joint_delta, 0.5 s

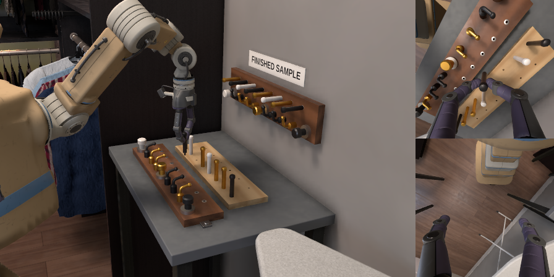R joints 162 5 -118 89 -77 68 75, 324 -124 1105, 0 0 -100, 0 100 0, 126, tips 0 -74 146, 0 74 147. L joints 144 11 84 112 61 42 54, 178 580 973, 0 0 -100, -18 98 0, 6, tips 0 10 145, 0 -13 146. Torso joints 381. Base. Camera 919 -323 1423, -55 75 -36, 81 59 1

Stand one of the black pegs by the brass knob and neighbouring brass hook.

R500498501499500500501500 L482443492581506492482494t500485493i500524488 B500500500
